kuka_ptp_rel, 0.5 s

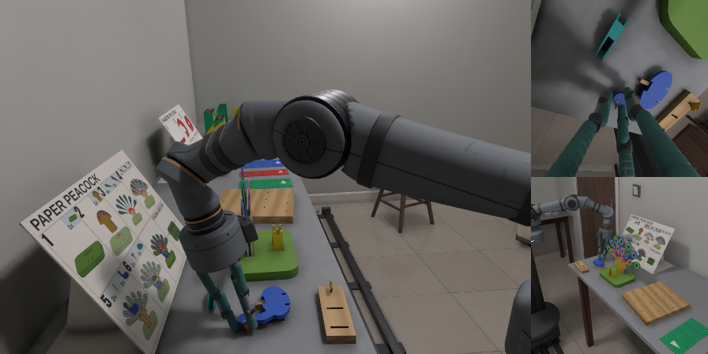R joints -93 37 70 47 -35 87 139, 343 505 25, 3 -24 -97, 97 -24 9, 26. Torso joints 724. Base. Camera -202 463 476, 95 -2 -32, -3 -100 -4

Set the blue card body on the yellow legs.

PTP_REL {A1 8.05, A2 -9.87, A3 -7.29, A4 11.69, A5 3.03, A6 -6.32, A7 4.59}
GRIP(18.6)
